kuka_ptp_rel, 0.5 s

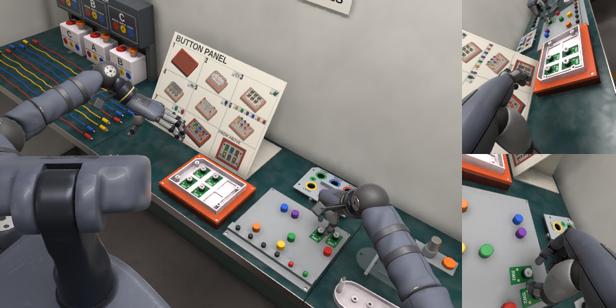R joints 81 51 -81 93 86 -56 -1, 601 -191 900, 0 0 -100, 73 69 0, 15, tips 15 26 125, 15 67 125, 6 43 74, -10 40 66, -21 39 60. L joints 79 57 -73 67 125 -76 -69, 595 330 932, 5 -17 -98, -28 94 -17, 96, tips 16 33 110, 21 -126 110, 4 -127 112, -12 -128 108, -30 -122 87. Torso joints 613. Camera -136 -293 1724, 67 34 -66, 51 -86 6

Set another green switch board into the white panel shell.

R: PTP_REL {A1 -1.91, A2 -0.67, A3 -0.40, A4 -0.91, A5 -1.21, A6 1.82, A7 -0.32}
R: GRIP(8.3)
R: SET_thumb({thumb_x -0.2, thumb_y 5.5, thumb_z -0.1})
R: SET_index({index_x 0.2, index_y -2.6, index_z 0.1})
L: PTP_REL {A1 0.01, A2 -0.05, A3 -0.01, A4 -0.07, A5 -0.01, A6 -0.02, A7 0.00}
